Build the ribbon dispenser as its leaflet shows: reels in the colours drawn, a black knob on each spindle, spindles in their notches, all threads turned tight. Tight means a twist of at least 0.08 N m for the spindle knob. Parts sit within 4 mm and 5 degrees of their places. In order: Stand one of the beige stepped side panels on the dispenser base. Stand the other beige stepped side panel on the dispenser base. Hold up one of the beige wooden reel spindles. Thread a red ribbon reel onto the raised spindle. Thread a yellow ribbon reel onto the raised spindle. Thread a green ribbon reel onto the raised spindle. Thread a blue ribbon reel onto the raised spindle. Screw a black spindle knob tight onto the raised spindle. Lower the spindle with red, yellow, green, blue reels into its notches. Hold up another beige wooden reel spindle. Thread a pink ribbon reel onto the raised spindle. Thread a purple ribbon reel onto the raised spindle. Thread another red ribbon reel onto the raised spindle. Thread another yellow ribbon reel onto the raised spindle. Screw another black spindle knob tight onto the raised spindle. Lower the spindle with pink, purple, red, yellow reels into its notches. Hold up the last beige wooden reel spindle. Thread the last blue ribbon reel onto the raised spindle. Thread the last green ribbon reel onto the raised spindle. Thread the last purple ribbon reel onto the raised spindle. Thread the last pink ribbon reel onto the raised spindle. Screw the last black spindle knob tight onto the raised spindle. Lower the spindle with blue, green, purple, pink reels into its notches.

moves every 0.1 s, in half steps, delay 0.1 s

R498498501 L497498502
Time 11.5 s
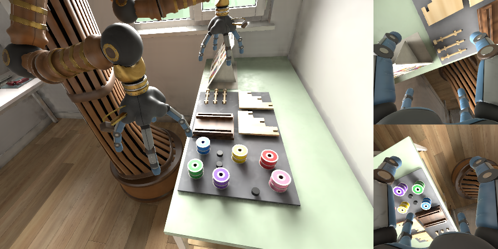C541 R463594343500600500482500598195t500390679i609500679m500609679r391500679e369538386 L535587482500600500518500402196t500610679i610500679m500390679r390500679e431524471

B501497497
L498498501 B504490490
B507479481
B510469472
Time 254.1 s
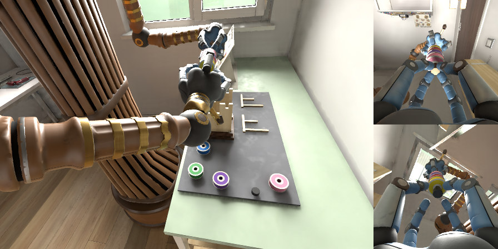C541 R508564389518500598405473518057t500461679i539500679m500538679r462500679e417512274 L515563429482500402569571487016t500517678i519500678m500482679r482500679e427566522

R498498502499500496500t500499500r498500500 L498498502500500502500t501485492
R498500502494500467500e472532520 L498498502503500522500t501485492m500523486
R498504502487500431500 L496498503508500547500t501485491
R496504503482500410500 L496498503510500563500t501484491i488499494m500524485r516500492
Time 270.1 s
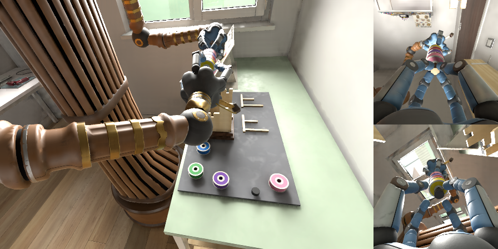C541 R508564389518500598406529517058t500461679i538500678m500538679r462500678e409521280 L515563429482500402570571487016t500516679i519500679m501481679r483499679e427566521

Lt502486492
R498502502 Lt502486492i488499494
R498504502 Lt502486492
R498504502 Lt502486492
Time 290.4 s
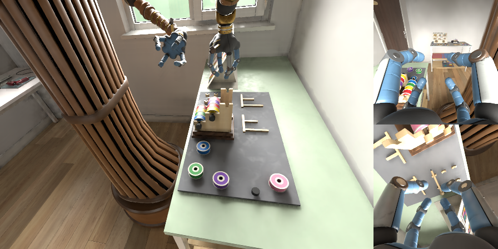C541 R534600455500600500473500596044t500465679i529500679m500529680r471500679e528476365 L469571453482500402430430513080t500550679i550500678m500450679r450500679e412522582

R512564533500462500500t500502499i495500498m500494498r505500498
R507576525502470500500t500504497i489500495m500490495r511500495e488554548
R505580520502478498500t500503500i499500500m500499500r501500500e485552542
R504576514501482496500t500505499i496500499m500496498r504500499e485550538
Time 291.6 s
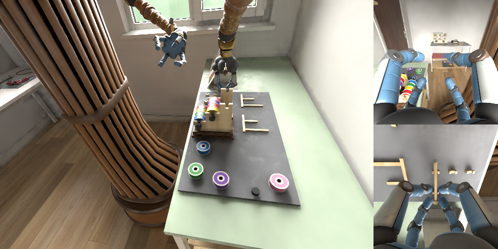C541 R538627463500600500444500583031t500474679i525500679m500525678r475500678e523494380 L469571453482500402430430513080t500550679i550500678m500450679r450500679e412522582

hold
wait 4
R500520498
R500542500
R498546500
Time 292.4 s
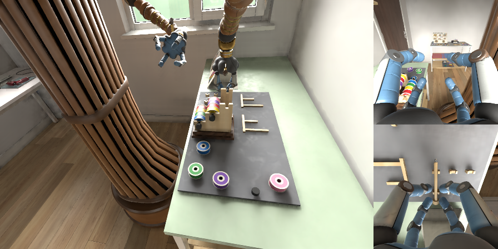C541 R538630463500600500444500583032t500474679i525500679m500525679r475500679e522498382 L469571453482500402430430513080t500550679i550500678m500450679r450500679e412522582

R500538498e486528518
R498530498e490518517
R498522498
R498512498
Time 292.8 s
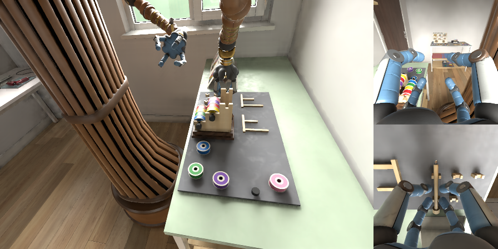C541 R538638463500600500444500583032t500474679i525500679m501525678r475500679e519502384 L469571453482500402430430513080t500550679i550500678m500450679r450500679e412522581

hold
hold
Rt500503500i498500500m498498500r502501500
Rt500505500i495500500m499496500r505500500
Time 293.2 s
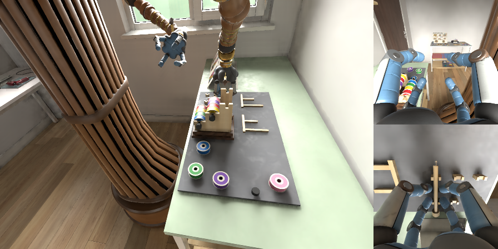C541 R538640463500600500444500583031t500475679i525500679m501525679r475500679e519503385 L469571453482500402430430513080t500550679i550500678m500450679r450500679e412522581

Rt500505500
Rt500505500i495500500m499495500r505500500
Rt500505500i495500500m498495500r506501500
Rt500505500i495500500m498494500r506501500
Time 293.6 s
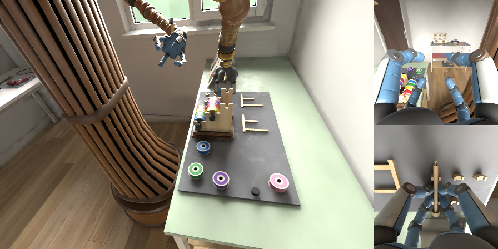C541 R538640463500600500444500583021t500481679i520500679m502521679r480499679e519503385 L469571453482500402430430513080t500550679i550500678m500450679r450500679e412522581

Rt500500499i499500500m498494500r506501500
Rt500499499m498493499r507501499
Rt500502500i497499499m498497499r502501499
R498498498t500505499i493499497m498496497r504501497
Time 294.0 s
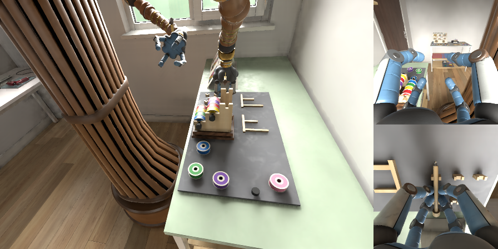C541 R538639463500600500444500583017t500481679i519501680m502518680r484499680e519503385 L469571453482500402430430513080t500550679i550500678m500450679r450500679e412522581

hold
Rm498496497
hold
Ri495498498
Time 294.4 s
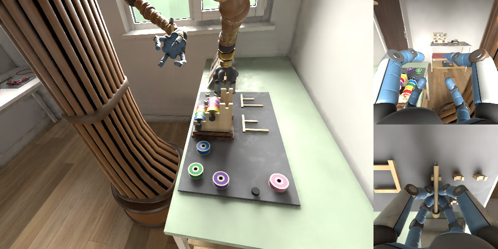C541 R538639463500600500444500583014t500483679i518502679m502517679r484499679e519503385 L469571453482500402430430513080t500550679i550500678m500450679r450500679e412522581

hold
Lt500498500i499500500m500502500r502500500
R498494498 Lt500492500i493500500m500508500r508500500
R498488498 Lt500489500i489500500m500512500r511500500
R498484498 Lt500494500i489499500m500506500r510500500
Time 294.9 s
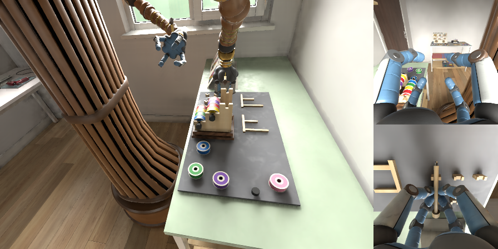C541 R538639463500600500444500583014t500483679i517502679m502517679r484498679e520502384 L469571453482500402430430513071t500545679i547501678m500455679r454500679e412522581

R498482498i495497498m498497499r503502499 Lt500496500i496499500m500505500r505500500
R498476498 Lt500501500m500501500r501500500
R498468498 Lt500496499i496500499m500507498r505500498
R497452496e513468490 Lt500498500i499500500m500502500r501500500
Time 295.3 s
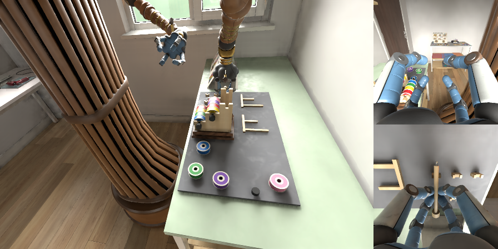C541 R538634463500600500444500583015t500483679i517502680m502517679r484499679e521499382 L469571453482500402430430513060t500540679i540500678m500461679r461500679e412522581

R497434494e518454484 Lt500497499i495500498m500505498r505500498
R496418488e521444473 Lt500492497i488500495m500512495r513500495
R494408485e520440467 Lt500499500i499500500m500501500r501500500
R496402482e518436467 Lt500496499i495500499m500506499r505500499
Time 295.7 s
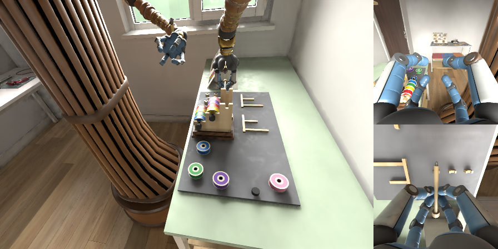C541 R538619462501600500444500583015t500483679i517502680m502517679r484499679e526486376 L469571453482500402430430513044t500534677i532500675m500470675r470500675e412522582

R494402483e514438468 Lt500505503i507500504m500492504r491500504
R493404479e512436466 Lt500504502
R488406473e509436462 Lm500493502
R483412464e504442457 Lt500501500
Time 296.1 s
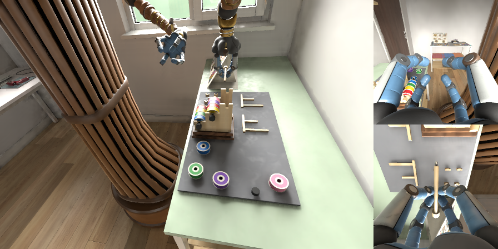C541 R537598457501600500444500583015t500483679i517502680m502517679r484499679e528471367 L469571453482500402430430513053t500537679i537500679m500464679r464500679e412522582

R478418454e501440445
R470426443e496446440
R465436432e491450435 L503498496e508502501
R462446426e489452431 L529492488e508528485
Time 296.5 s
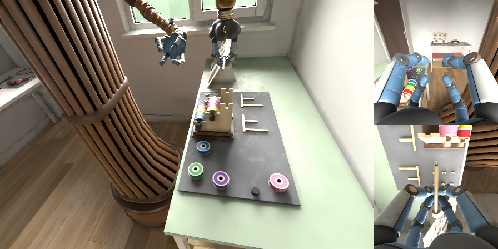C541 R531580447501600500444500583015t500483679i517502680m502517679r484499679e528458353 L469570453482500402430430513056t500537679i538500679m500462679r462500679e412521581

R455460421e485462429 L560488478e507560461
R455460421e481460428 L585480471e530564454
R455462419e476458426 L599482467
R457462419e472458427 L605480466
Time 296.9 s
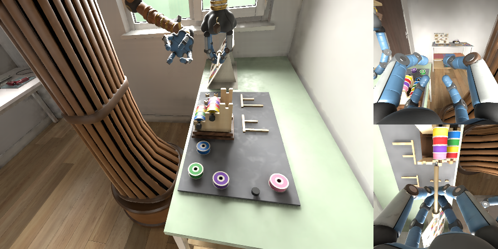C541 R522571430501600501444500583015t500483679i517502680m502517679r484499679e523448336 L484568448481500402430430513056t500537679i538500679m500462679r462500679e420534573

R457464421e469458429 L604480464
R460468429 L598482465
R466474442i495496497m499497499r503503498 L588484466
R479484466 L571490469
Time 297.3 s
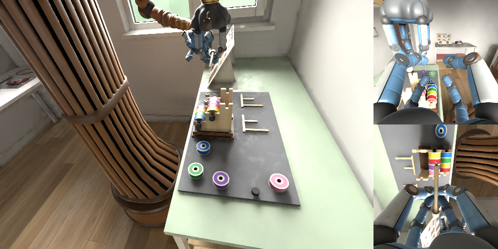C541 R514563414501600501444500583015t500483679i517502680m502517679r484499679e516440322 L507564441481500402431429514056t500537679i538500679m500462679r462500679e439541566

L551496471e551516477
L528500482e531508490
L507500495e510504497
R496498501
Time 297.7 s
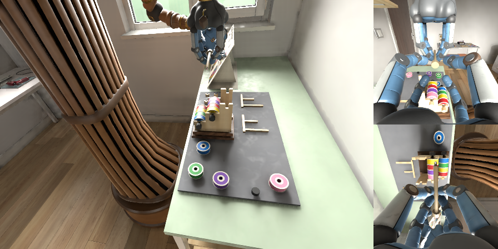C541 R513562411500600500444500583015t500483679i517501679m502517679r484499679e515440321 L517563436481500402430429514056t500537679i538500679m500462679r462500679e446544563

hold
hold
hold
hold
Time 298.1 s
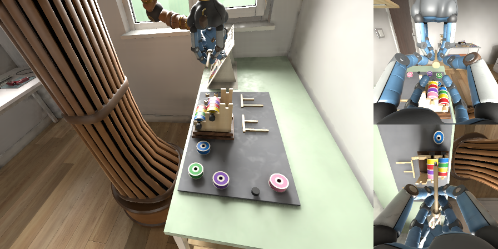C541 R512562411500600500444500583014t500483679i517501679m502517679r484499679e515440321 L517563436482500402430430513056t500537679i538500679m500462679r462500679e445543563

R497500496
hold
hold
hold
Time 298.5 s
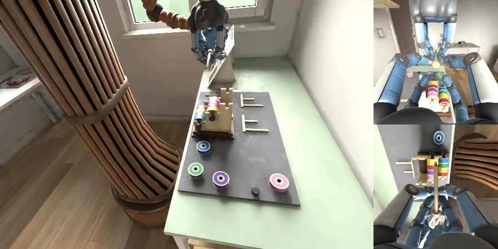C541 R512562411500600500444500583014t500483679i517501679m502517679r484499679e515440321 L517563436482500402430430513056t500537679i538500679m500462679r462500679e445543563

L494498487502500500500t500495500i495500500m500505500r505500500
L492498473504500499500
L490496469t500495500i494500500m500505500r506500500
R498500498 L492496473502498500500t500495500i494500500m500505500r506500500
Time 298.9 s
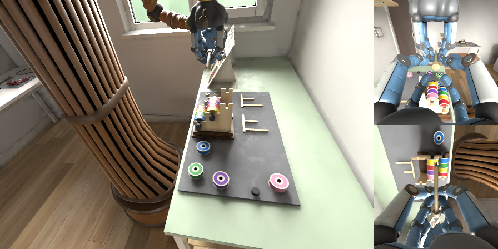C541 R512562411500600500444500583014t500483679i517501679m502517679r484499679e515440321 L516563432482501402430429512046t500533679i533500679m500467679r467500679e446544563

L493498479t500495500i494500500m500505500r506500500
L494500485t500495500i494500500m500505500r506500500
L495500491t500495500i494500500m500505500r506500500
Lt500495500i494500500m500505500r506500500
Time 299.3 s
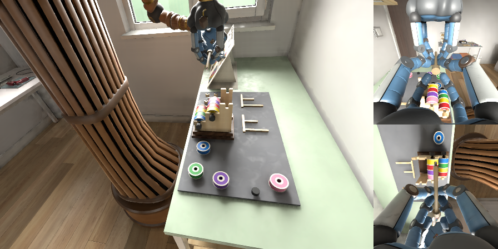C541 R512563411500600500444500583014t500483679i517501679m502517679r484499679e515440321 L515563429482502402430429511035t500526679i527500679m500472679r473500679e446545562

Rm498497498r502502499 Lt500495500i494500499m500505500r506500499
Lt500495500i494500499m500506500r506500499
Lt500495500i494500500m500506500r506500500
Lt500495500i495500500m500506500r505500500
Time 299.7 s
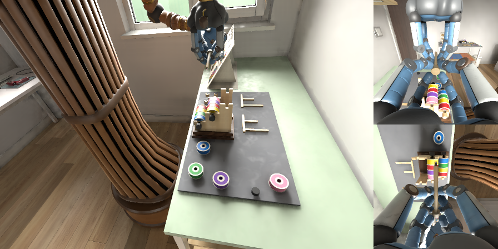C541 R512563411500600500444500583014t500483679i517501679m502517679r484499679e515440321 L515563429483502402430429511022t500520679i520500679m500478679r480500679e446545562

Lt500495500i498500500m500506500r502500500
Lt500499500i497500499m500502499r503500499
L498498498t500494496i489500494m500510494r511500494
Lt500488492i480500488m500519488r520500488
Lt500484490i475500485m500524485r525500485
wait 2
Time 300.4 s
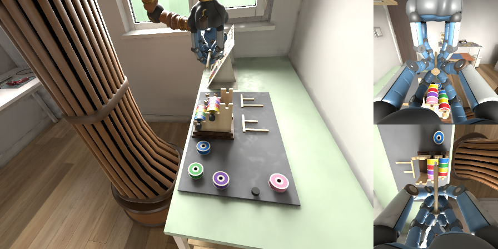C541 R512563411500600500444500583014t500483679i517501679m502517679r484499679e515440321 L515563429482502402430429511016t500517678i518500679m500482679r482500679e446545562

Rt500502499i497498499m499499500r501501500
Rt500499500i499500500m500499500r501500500
Ri501500500m500501500r499500500
Rt500498500i502499500m500502500r498500500
Rt500498500i503499500m500503500r497500500
Rt500497500i503499500m500503500r497500500
